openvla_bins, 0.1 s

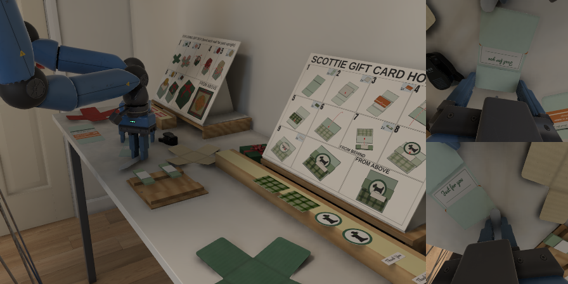R -215 36 1156, 0 94 33, 94 11 -32, 19. L -247 -13 1291, 0 94 35, -100 2 -4, 85. Base. Camera 452, -1 -94 -35

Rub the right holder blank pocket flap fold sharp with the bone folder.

124 128 128 128 128 128 24 128 128 128 128 128 128 222 128 128 128
